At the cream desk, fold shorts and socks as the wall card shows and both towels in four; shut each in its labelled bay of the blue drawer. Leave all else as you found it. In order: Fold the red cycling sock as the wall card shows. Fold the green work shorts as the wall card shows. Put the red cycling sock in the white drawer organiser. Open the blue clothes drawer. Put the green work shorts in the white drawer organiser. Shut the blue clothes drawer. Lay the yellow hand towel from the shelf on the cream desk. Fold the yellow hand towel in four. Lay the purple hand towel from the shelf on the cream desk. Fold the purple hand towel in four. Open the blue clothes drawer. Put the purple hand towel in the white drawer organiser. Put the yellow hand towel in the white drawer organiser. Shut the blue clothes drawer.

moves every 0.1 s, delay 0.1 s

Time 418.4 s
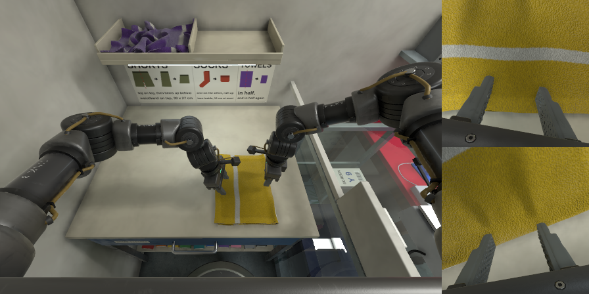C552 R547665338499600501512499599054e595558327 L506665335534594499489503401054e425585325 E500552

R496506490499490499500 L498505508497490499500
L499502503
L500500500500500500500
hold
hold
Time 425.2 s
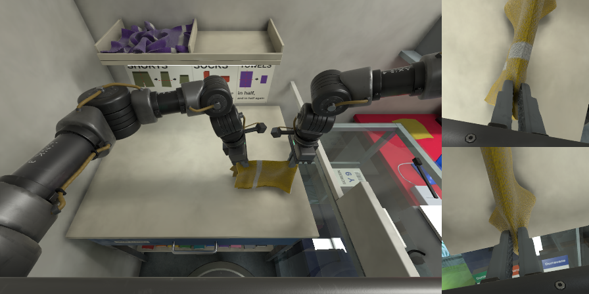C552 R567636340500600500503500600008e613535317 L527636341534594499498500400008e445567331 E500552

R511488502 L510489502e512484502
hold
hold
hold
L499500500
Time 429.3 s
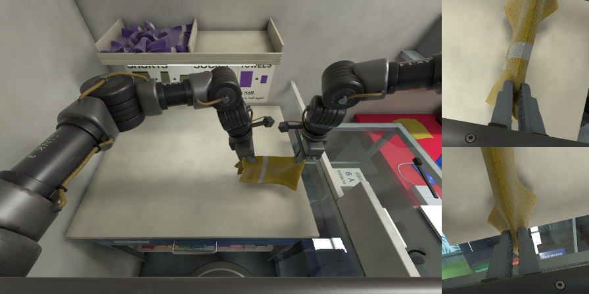C552 R569633341500600500503500600008e615533316 L530633342534594499498500400008e447562331 E500552

R501501504506500500500 L500500504506501500500
R501501509512500500500 L500500508513501500500
R501501511516500500500 L500500511517500500500
R501500511517500500500 L501500511517500500500
R501501511518500500500 L500501511517500500500
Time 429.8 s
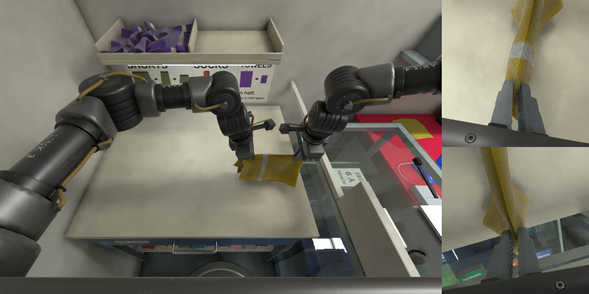C552 R570633345500598519503481598008e618534314 L530633346534592517497519402008e446562331 E500552

R501501511517500500500 L501501511517500500500
R501502511517500499500 L500501511517500500500
R500502510517500499500 L500501510517500499500
R500503510517500500500 L500503510517500499500
R501505508516500500500 L500505508516500500500
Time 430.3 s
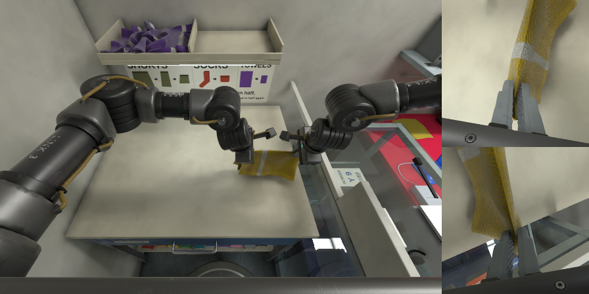C552 R570634350501589546503454589008e621539313 L531634351536583542497546411008e446564331 E500552

R501509503511500500500 L500509503512500500500
R501513497506500500500 L501512497
R500513492503500500500e505522498 L499514492503500500500
R499513489502500500500 L499512490
R500512488502500500500 L499512488502500500500
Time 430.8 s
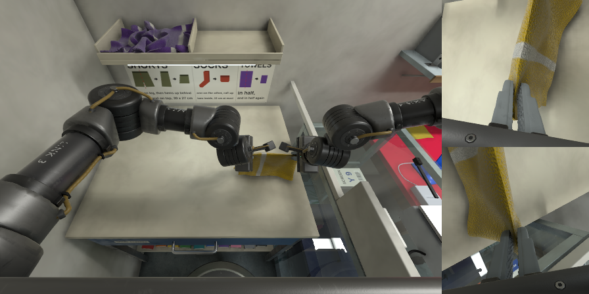C552 R570640348501583556502444583008e623548313 L531639350536578552497556417007e447569330 E500552

R500511487 L500511487e504506498
R500512484500500500500 L499512483500500500500
R499512480498500500500 L499511480498500500500
R499511477496500500500 L499511477496500500500
R500508476495500500500 L499509477496500500500
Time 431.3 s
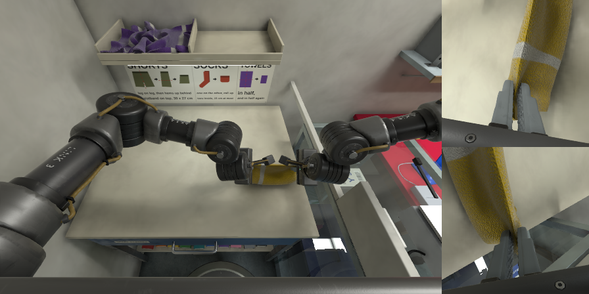C552 R570647339501584554502446584008e622553313 L530646340536579549497554416007e449574329 E500552

R500508476495500500500 L499508476496500500500
R500507477496500500500 L499507478496500501500
R500505485e496505502 L500504485
Re498503500 L500501494
hold
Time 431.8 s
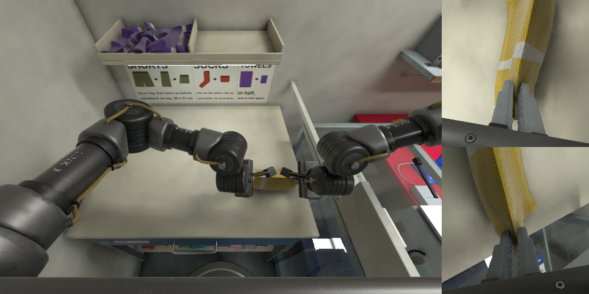C552 R570649331501587550503450587008e621555314 L530648333535581546497550414007e451577328 E500552

hold
hold
hold
R500504492497500499500 L499504492497500500500
R500508485495500499500 L499508485495500500500
R499511480493500499500 L499511480494500500500
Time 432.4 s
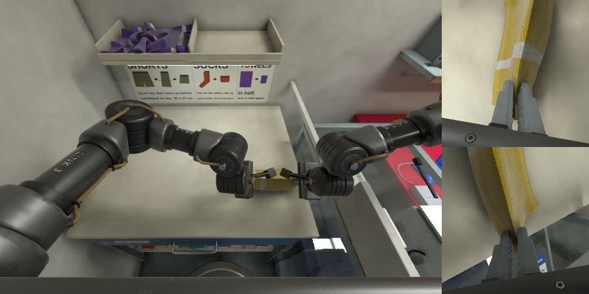C552 R570651328501589546502454589008e620556315 L530650329535583543497547412007e451578327 E500552

R499510479493500500500 L499511480493500499500e501506497
R499510479493500500500 L499511480493500500500
R500510480494500500500 L499510481493499500500
R500511481494500500500 L500511480493499500500
R500511481493500500500 L499511480493500500500
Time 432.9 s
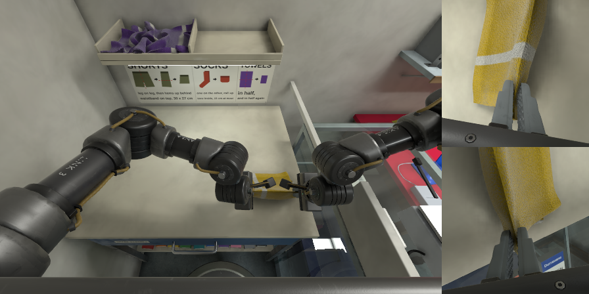C552 R569656319501593538502462593008e618560316 L530655320535587534498537407007e452582326 E500552

R499511481493500500500e501513497 L499511481493500500500
R499512481493500500500e504517495 L499511482493500500500
R500512481493500500500e504516494 L499512482493500500500
R500512482493500500500e502512496 L500512482493500500500
R500511481493500500500e501510497 L500512481493500500500
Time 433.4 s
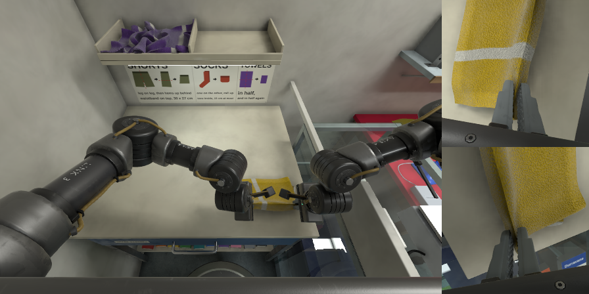C552 R569662309501597526502474597008e619566314 L529662310535591523498525403007e451587324 E500552

R500510482493500500500 L499511481493500500500
R500508483494500500500 L499508484495500500500
R500506487496500500500 L499506486496500500500
R500504488497500500500 L500504488497500500500
R500504489497500500500 L500504489497500500500
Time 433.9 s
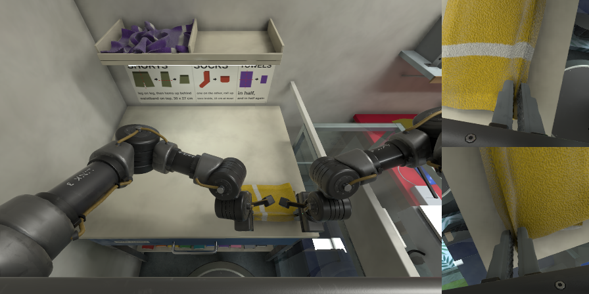C552 R569665302501598519502481598007e619570313 L529665303535592517498519402007e451592322 E500552

R500503492 L500502493
hold
hold
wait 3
R500499496500500500540 L499500496500500500540
R500499493500500500540 L499499493500500500540
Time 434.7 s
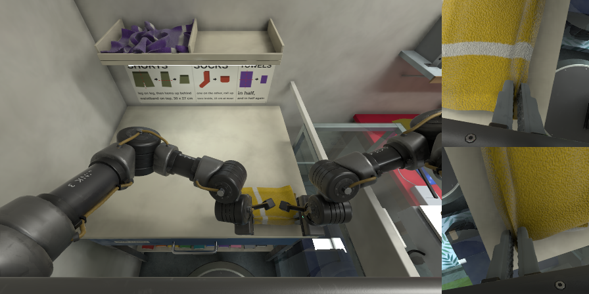C552 R569666300501598518502482598007e619571313 L529665301535592516498518402013e452592322 E500552

R500499490499500500540 L500499490500500500540
R499499491499500500535 L500499490500500500531
R499499490 L500499490
R499497491 L499496491499500500500
R498488494496501500500 L497488494497500501500e504489505
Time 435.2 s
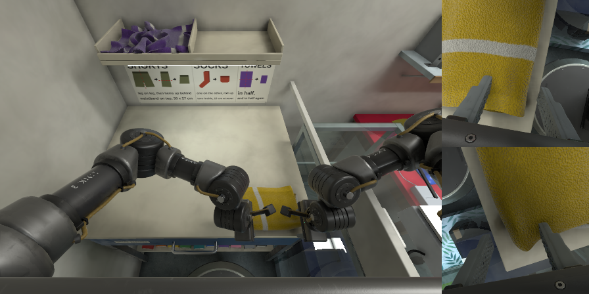C552 R568665295500599516503484599058e617572314 L529664296535592515498517401058e454593321 E500552

R497479498493501500500 L494479496494501501500e500474512
R496473504491500500500 L492474502492501501500e494465516
R497473509490500500500 L491473508491500501500e487468515
R497473512489500500500 L492473511491500500500e483474511
R497475511490500500500 L492474510492500500500
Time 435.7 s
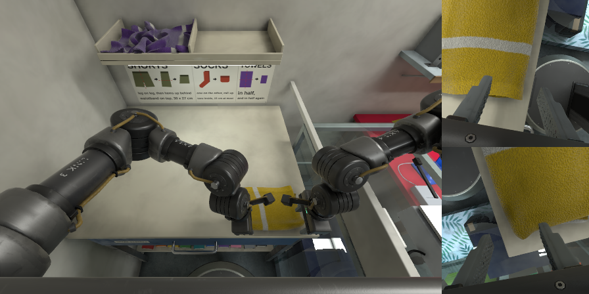C552 R567653298500600502503498600058e618557316 L525653298534594503497505400058e450579327 E500552

R497483507494500500500 L495483506495500500500
R499493503
hold
hold
R500500500 L500500500
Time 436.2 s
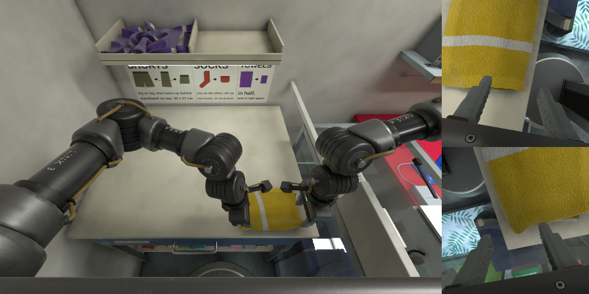C552 R567649300500600497503503600058e619553316 L524649300534594499497500400058e447576328 E500552

B500500505
B500500518
B500500537
L498500501 B500500553
R497500501 B500500562
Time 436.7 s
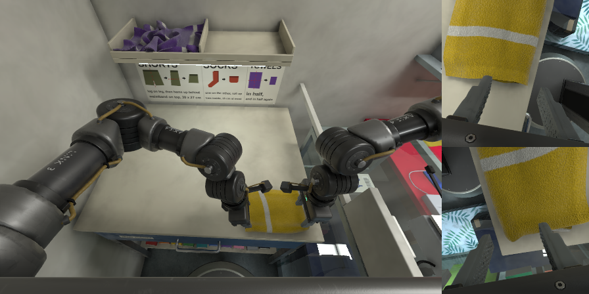C552 R566649300500600497503503600058e621553313 L524649300534594499497500400058e450576330 E500552

B500500561
B500500551
B500500536
R502500499 B500500516
R503500499 L502500499
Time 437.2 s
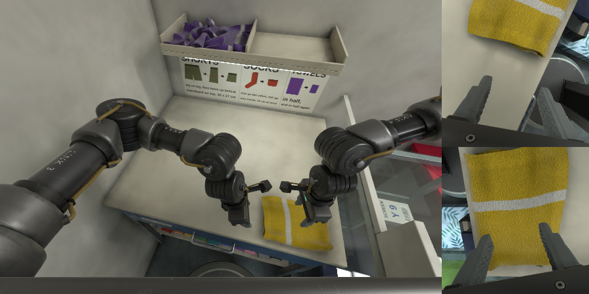C552 R566649300501600497503503600058e619553316 L524649300534594499497500400058e448576328 E500552

hold
hold
hold
hold
R500498500 L500498500
